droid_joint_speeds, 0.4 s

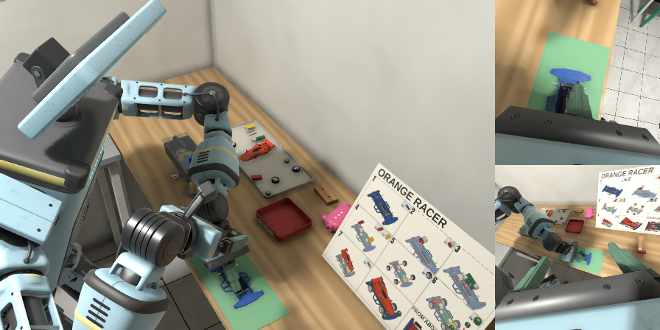R joints 77 60 -15 124 -75 82 1, 432 -227 373, 36 71 -61, 85 -51 -10, 110. L joints 109 10 -112 101 -126 45 50, 454 -97 32, 28 -45 -85, -85 -52 -1, 0. Torso joints 431. Base. Camera 517 -883 1039, -3 78 -62, 100 2 -2

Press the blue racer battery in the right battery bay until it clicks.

[-0.01, 0.01, 0.01, 0.03, 0.01, -0.01, 0.02, 0.00, 0.17, 0.10, 0.05, 0.24, 0.09, 0.09, 0.06, 1.00, 0.001, 0.000, 0.000, 0.000]
